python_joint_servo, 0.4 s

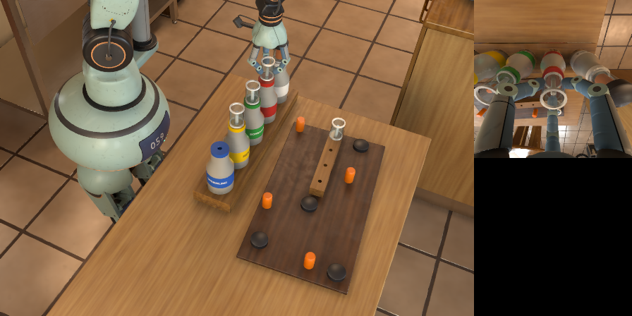R joints -37 14 121 -3 41 -21, 319 239 228, 0 1 -100, 49 87 1, 31, tips 0 -23 146, 21 12 146, -22 11 146. Torso joints 318. Base. Camera 725 -801 1145, -28 59 -76, 90 44 1
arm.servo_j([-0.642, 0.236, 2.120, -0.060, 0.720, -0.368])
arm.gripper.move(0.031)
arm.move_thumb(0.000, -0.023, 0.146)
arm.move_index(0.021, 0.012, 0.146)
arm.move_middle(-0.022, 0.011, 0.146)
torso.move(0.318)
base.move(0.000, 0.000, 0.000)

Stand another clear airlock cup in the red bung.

arm.servo_j([-0.640, 0.256, 2.129, -0.062, 0.690, -0.367])
arm.gripper.move(0.017)
arm.move_thumb(0.000, -0.012, 0.142)
arm.move_index(0.009, 0.005, 0.141)
arm.move_middle(-0.008, 0.004, 0.140)
